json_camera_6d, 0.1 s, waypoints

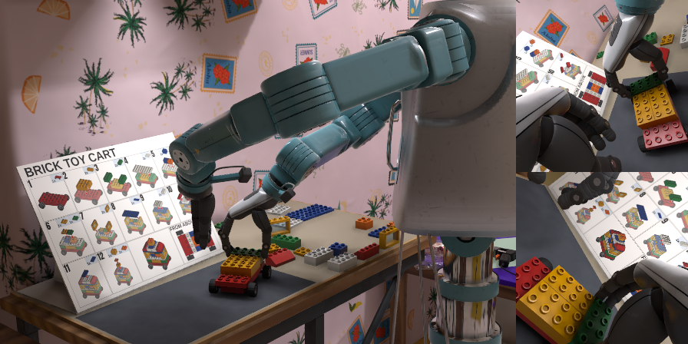R -23 162 1554, 1 97 24, -96 -6 28, 57, tips 15 9 124, 24 82 126, 7 82 126. L -104 126 1423, 2 97 23, 16 22 -96, 18, tips 14 -30 124, 24 -63 126, 6 -63 125. Base. Camera 585, -2 -97 -23
{"right": {"position": [-0.023, 0.162, 1.554], "rotation": [-0.285, 0.233, -0.930, -0.959, -0.058, 0.279], "gripper": 0.057, "thumb": [0.015, 0.009, 0.124], "index": [0.024, 0.082, 0.126], "middle": [0.007, 0.082, 0.126]}, "left": {"position": [-0.104, 0.126, 1.423], "rotation": [0.987, -0.058, 0.150, 0.159, 0.224, -0.962], "gripper": 0.018, "thumb": [0.014, -0.030, 0.124], "index": [0.024, -0.063, 0.126], "middle": [0.006, -0.063, 0.125]}, "base": [0.000, 0.000, 0.000]}

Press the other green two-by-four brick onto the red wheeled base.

{"right": {"position": [-0.023, 0.175, 1.556], "rotation": [-0.285, 0.233, -0.930, -0.958, -0.058, 0.280], "gripper": 0.043, "thumb": [0.017, 0.048, 0.115], "index": [0.022, 0.061, 0.123], "middle": [0.006, 0.062, 0.120]}, "left": {"position": [-0.104, 0.126, 1.424], "rotation": [0.987, -0.063, 0.149, 0.160, 0.234, -0.959], "gripper": 0.021, "thumb": [0.014, -0.029, 0.124], "index": [0.023, -0.064, 0.125], "middle": [0.006, -0.064, 0.126]}, "base": [0.000, 0.000, 0.001]}
